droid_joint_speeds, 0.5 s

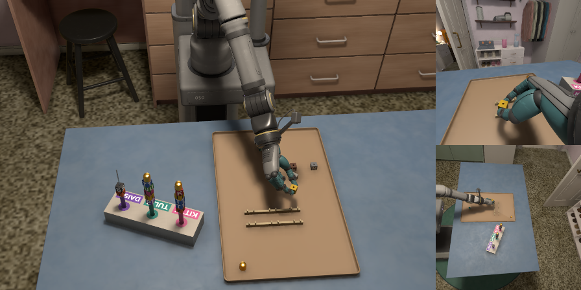R joints 0 32 16 108 25 -17 29, 605 156 910, 38 60 -71, 85 -53 0, 5, tips 13 26 104, 13 50 105, 5 37 54. Torso joints 514. Base. Camera 1371 -81 1852, -70 5 -71, 8 100 0

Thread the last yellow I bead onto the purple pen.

[-0.46, -0.30, -0.78, 0.11, 1.22, 0.06, -0.70, 1.00, 0.000, 0.013, -0.003, 0.002, -0.013, -0.005, 0.000, 0.000, -0.002, 0.000, 0.000, 0.000, 0.000]
